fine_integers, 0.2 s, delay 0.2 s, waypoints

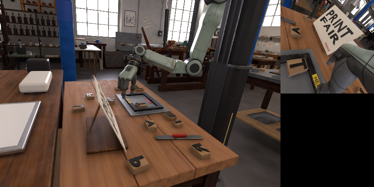R 542 1 76, 3 3 -100, 69 72 5, 45, tips 20 12 149, 20 100 150, 8 52 89, -13 49 79. Base. Camera 737 877 403, -28 -90 -34, -96 27 8
54233,143,7589,11663,28980,690,4498,1968,1195,14877,2002,9981,15032,799,5224,8945,-1348,4874,7950,0,0,0

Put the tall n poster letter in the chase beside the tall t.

57550,-2856,7589,18517,26654,2347,4494,1962,1204,14878,2004,10003,15032,801,5243,8893,-1348,4895,7939,1,0,0
